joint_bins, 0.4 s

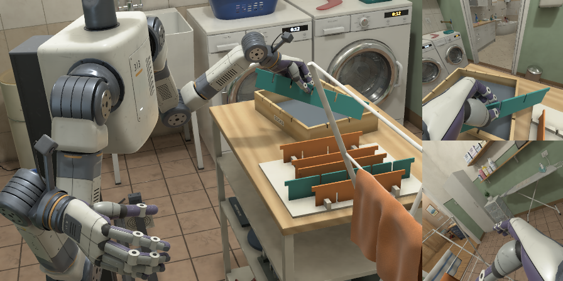R joints -5 16 88 137 72 -87 54, 291 -527 349, 89 36 -27, 38 -92 4, 96, tips 15 -12 123, 21 106 124, 4 106 125, -13 107 122, -28 104 102. L joints -2 31 24 123 15 -84 71, 492 478 177, 52 -19 -83, -38 -93 -2, 0, tips 16 -40 124, 22 -55 125, 4 -53 125, -12 -50 122, -28 -52 109. Torso joints 790. Base. Camera 536 -1231 851, -19 88 -44, 98 17 -8

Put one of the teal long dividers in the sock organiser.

128 128 128 128 128 128 128 255 128 128 128 128 128 128 128 128 128 128 128 128 128 128 128 93 142 175 93 215 191 51 0 128 128 128 128 128 128 128 128 128 128 128 128 128 128 128 128 128 128 128
